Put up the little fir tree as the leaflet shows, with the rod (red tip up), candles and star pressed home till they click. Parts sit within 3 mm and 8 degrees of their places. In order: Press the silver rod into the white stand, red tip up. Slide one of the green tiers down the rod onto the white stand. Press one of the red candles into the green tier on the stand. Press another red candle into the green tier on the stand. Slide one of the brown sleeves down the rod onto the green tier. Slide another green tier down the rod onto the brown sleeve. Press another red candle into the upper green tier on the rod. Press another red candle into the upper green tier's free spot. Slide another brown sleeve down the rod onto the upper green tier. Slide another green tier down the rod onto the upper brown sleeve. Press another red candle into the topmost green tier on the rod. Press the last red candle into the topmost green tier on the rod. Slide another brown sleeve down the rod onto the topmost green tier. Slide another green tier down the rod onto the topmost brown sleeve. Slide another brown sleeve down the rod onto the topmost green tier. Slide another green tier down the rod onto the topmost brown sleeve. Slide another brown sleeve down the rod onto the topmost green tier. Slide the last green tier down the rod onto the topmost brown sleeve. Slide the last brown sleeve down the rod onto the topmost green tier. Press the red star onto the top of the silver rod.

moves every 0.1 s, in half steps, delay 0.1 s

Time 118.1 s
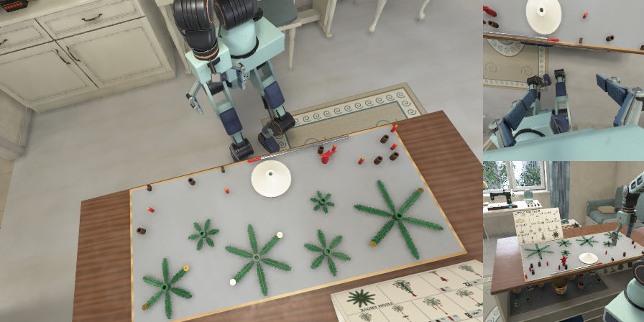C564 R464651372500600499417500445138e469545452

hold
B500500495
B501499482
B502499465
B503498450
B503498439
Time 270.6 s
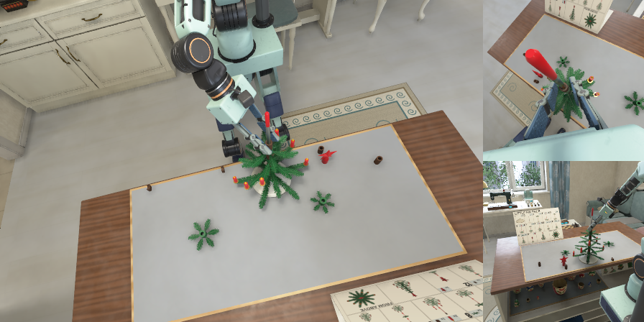C564 R498644330550582472452500413034e472548427

R481488508500498500500
R458478512500496500500
R427480503500488500500
R408496486502480499500
R405520464502478499500e485528413
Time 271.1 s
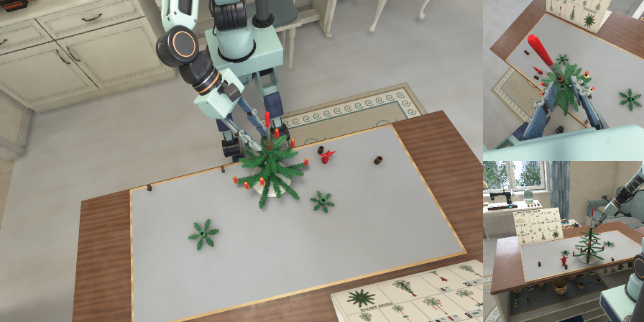C564 R490640332551582474455499411037e470548428

R415540451500482500500
R423552445501488502500
R423556442500492500500
R430560441
R433562441
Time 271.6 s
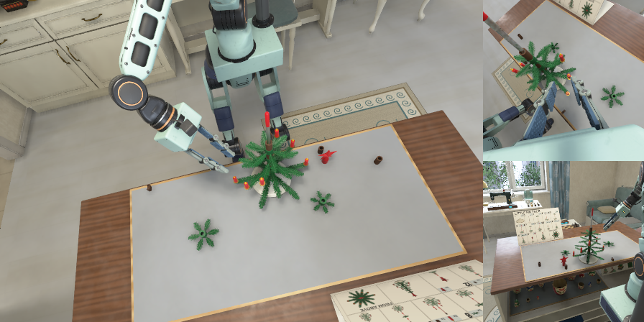C564 R466650319555582483469501405037e463559403

R435564440
R436566439
R439568439498500501500
R443570438
R445574437498498501500
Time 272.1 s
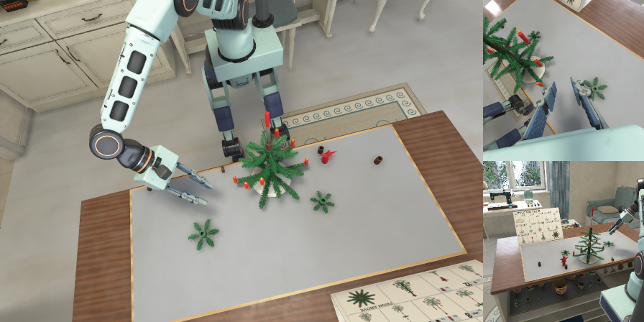C564 R447670301555582484471501404037e449583380

R449574438498498501500
R454578439498498501500
R464576441498496501500
R481566456
R495548473497498500500
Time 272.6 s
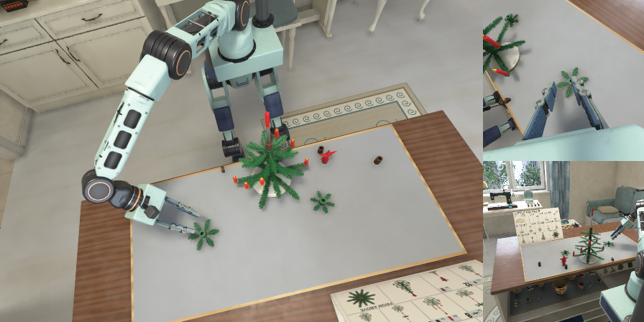C564 R435688286556582486474501403037e439609370

R504520486
hold
hold
R500500500
hold
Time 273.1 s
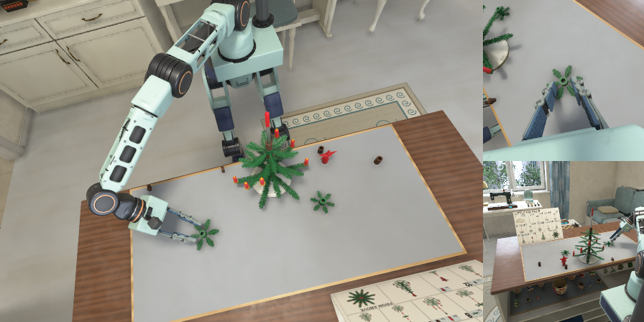C564 R435694283556582486475500403037e436619368

hold
hold
R512512498
R525526495
R527530495
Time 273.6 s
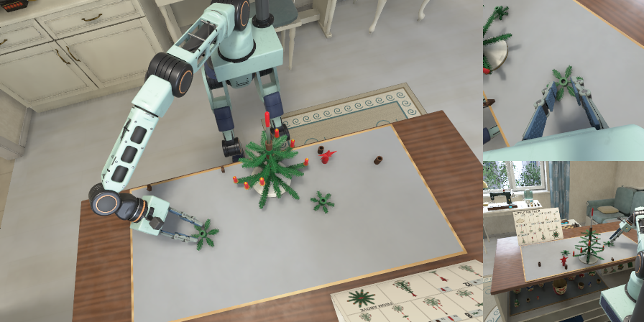C564 R436696283556582486475500403037e437618368

R520526496
R510514497
hold
R500500500
R498500501500500500463
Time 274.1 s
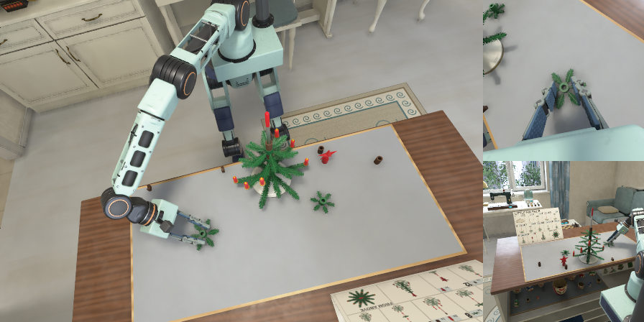C564 R440700282556582486475500403037e439619367

hold
R500500500
hold
hold
hold
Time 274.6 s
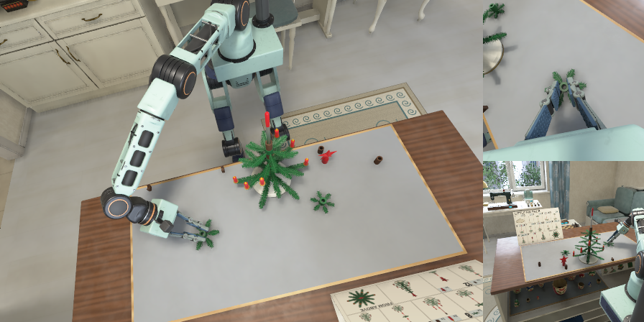C564 R440700282556582486475500403020e439619367

hold
hold
R503476503e514480501
R507450505e518458506
R516422510
R524408519
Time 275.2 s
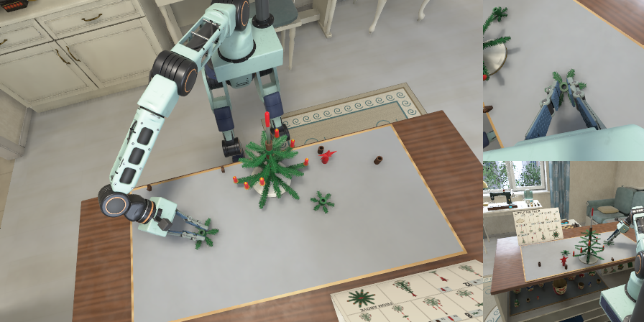C564 R441695282556582485475500403020e441615367

R529400525
R534400529
R537406529
R538406531502500499500
R538406531
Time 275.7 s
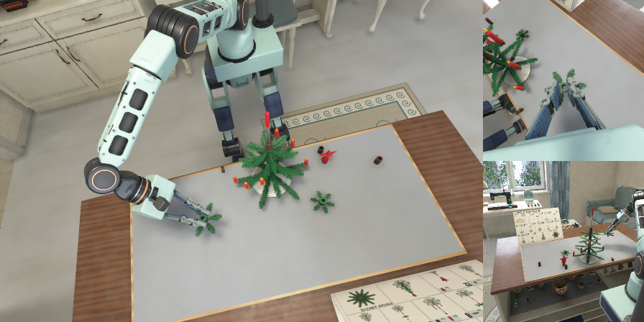C564 R449670289556582485475500403020e449591375

R540404532e538436539
R540408532
R540408532
R538408533500500500500
R539406535
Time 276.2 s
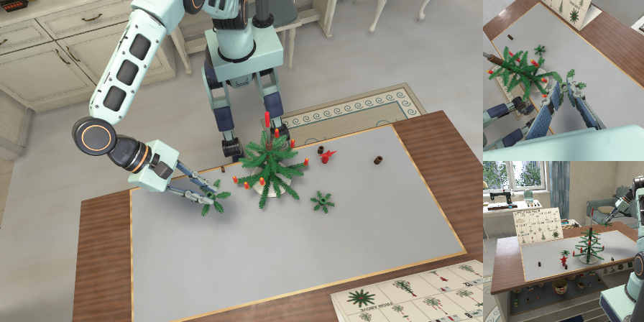C564 R461642299556582485474500403020e459570389

R539408535
R538410533502500499500
R540410532
R541408534
R543410537
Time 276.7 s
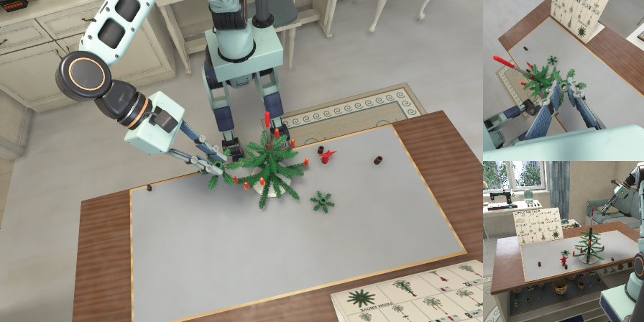C564 R470620307555582485474500403020e463561400

R546414540
R556424545
R563440551
R573464559
R572488562
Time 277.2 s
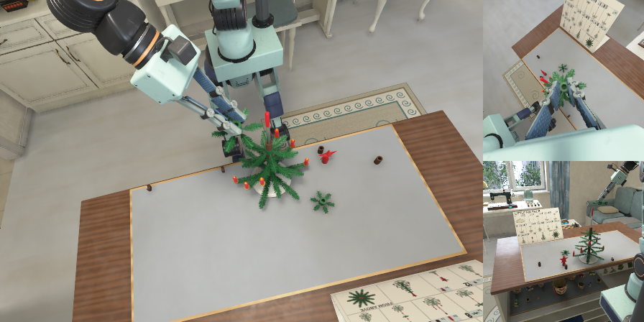C564 R486597321555582485474500403020e469551418

R555504548
R537510532
R519508513
R505504503
R500500500
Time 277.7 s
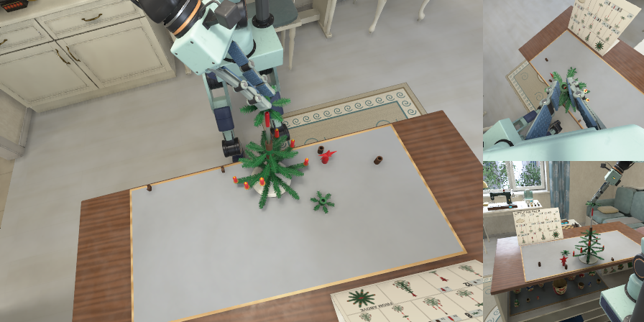C564 R497598330556582485474500403020e471548427

hold
hold
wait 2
R502514499
R504528499
R503530500
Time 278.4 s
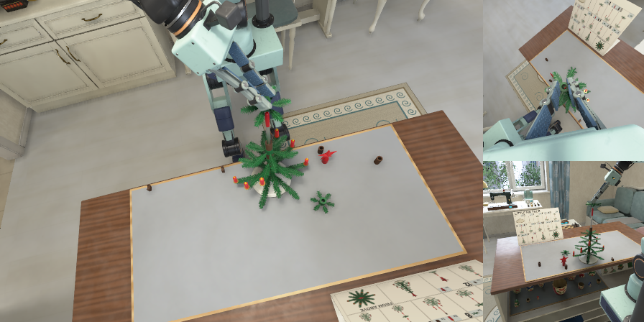C564 R497599330556582485474500403020e471548427

R501528502
R498540501500498500500
R500560500500496500500
R500584500500494500500
R500602500500492500500
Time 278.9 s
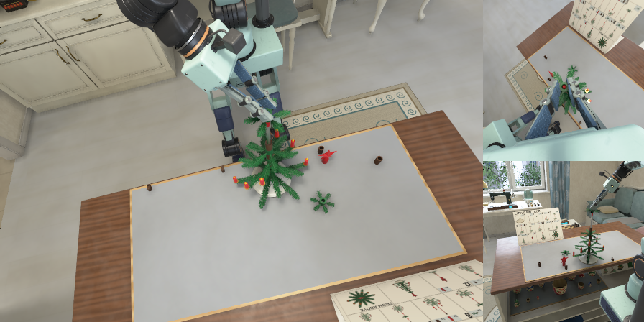C564 R498610330556582486476500403020e471548426

R500600500500492500500
R500586500501492502500
R498560501e509508480
R498536501
R500516503
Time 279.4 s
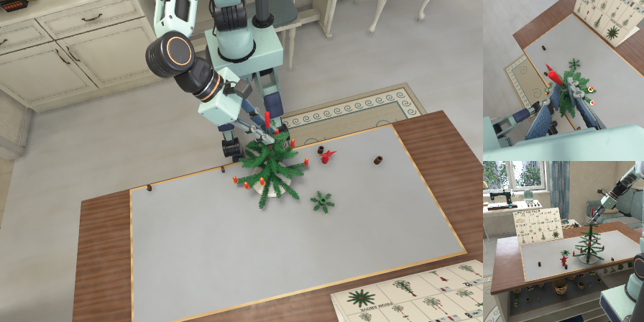C564 R498634330557582490482501402020e472551419

hold
hold
hold
R500500500500500500517
hold
hold
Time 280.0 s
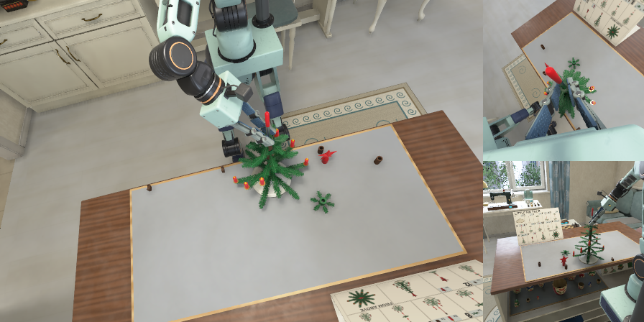C564 R498636330557582490482500402020e472551419

hold
R497496503500500500497
R481484508
R466472518
R469464541500498500500
